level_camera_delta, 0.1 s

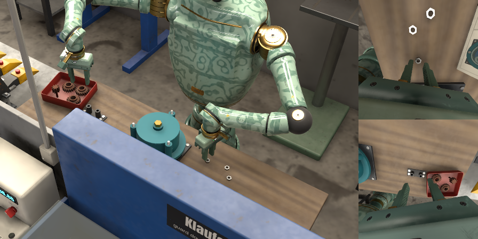R -345 1183 1379, 0 100 0, -98 0 19, 48. L 147 1363 1173, 0 100 0, -73 0 -68, 26. Base. Camera 1404, 2 71 71, 100 -3 0

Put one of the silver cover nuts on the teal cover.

R500500500 L500509500500502500500 B500500500
